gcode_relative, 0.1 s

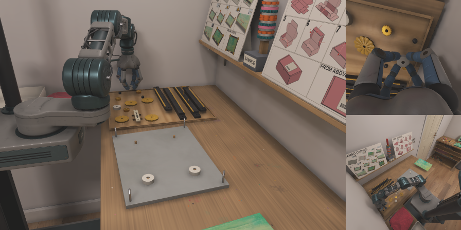R 377 453 58, 0 0 -100, 57 82 0, 28, tips 0 -23 156, 23 0 157, 0 24 157, -24 0 157. Base. Camera 280 -845 520, 21 87 -44, 97 -24 1

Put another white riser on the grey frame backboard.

G91 G1 X-0.7 Y-17.0 Z9.7 A0.0 B0.0 C0.0 S13.2
